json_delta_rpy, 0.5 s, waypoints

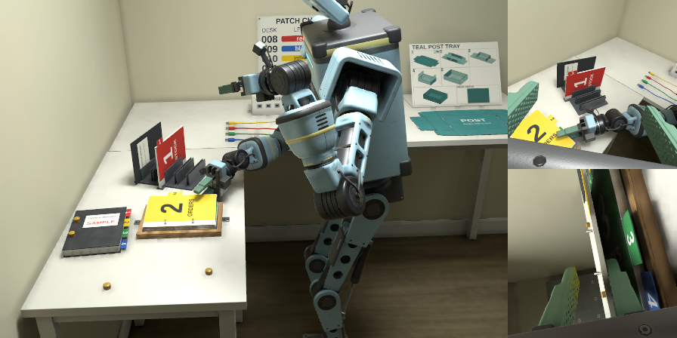R 468 178 909, 55 82 -17, 0 -21 -98, 31. L 322 286 1284, 54 -78 -32, -83 -55 -5, 110. Base. Camera 317 1637 1692, -1 -90 -43, -100 3 -2

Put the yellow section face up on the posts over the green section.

{"right": {"position": {"x": -30.6, "y": -68.3, "z": 10.4}, "rotation": {"roll": -4.1, "pitch": -3.1, "yaw": 3.8}}, "base": {"forward": 0.0, "left": 0.1, "turn_left": 0.0}}
